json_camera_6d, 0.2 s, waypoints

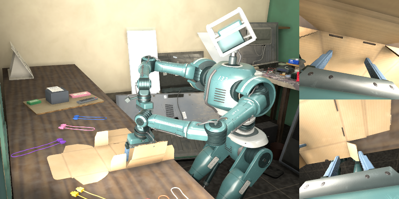R -27 125 1643, 0 97 25, -41 -22 88, 57. L -51 255 1451, -13 85 51, -92 10 -39, 100. Base. Camera 1516, 3 -95 -31
{"right": {"position": [-0.027, 0.125, 1.643], "rotation": [-0.910, 0.102, -0.401, -0.414, -0.223, 0.883], "gripper": 0.057}, "left": {"position": [-0.051, 0.255, 1.451], "rotation": [0.381, 0.519, -0.765, -0.916, 0.095, -0.391], "gripper": 0.100}, "base": [0.000, 0.000, 0.000]}

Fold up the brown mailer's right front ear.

{"right": {"position": [-0.014, 0.134, 1.609], "rotation": [-0.907, 0.108, -0.408, -0.420, -0.132, 0.898], "gripper": 0.055}, "left": {"position": [-0.053, 0.275, 1.457], "rotation": [0.378, 0.517, -0.768, -0.916, 0.091, -0.390], "gripper": 0.099}, "base": [0.000, 0.000, 0.000]}
